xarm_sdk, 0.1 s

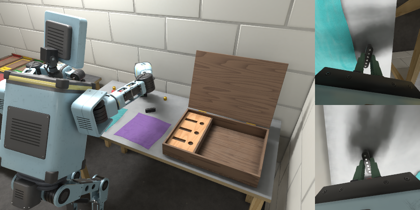R 654 -223 30, 0 1 -100, -95 -30 -1, 17. L 406 105 43, 0 1 -100, 47 88 1, 17. Base. Camera -640 -835 891, 77 30 -56, 34 -94 -3
right.set_servo_cartesian([653.8, -223.0, 30.0, -179.6, 0.7, -72.3])
right.set_gripper_position(132)
left.set_servo_cartesian([406.2, 104.7, 42.5, 179.6, 0.0, 151.9])
left.set_gripper_position(132)
base.move(0.0, 0.0, 0.0)

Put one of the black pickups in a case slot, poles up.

right.set_servo_cartesian([653.8, -223.0, 40.0, -179.6, 0.7, -72.3])
right.set_gripper_position(0)
left.set_servo_cartesian([406.7, 105.6, 62.5, 179.6, 0.0, 153.9])
left.set_gripper_position(0)
base.move(0.0, 0.1, 0.0)
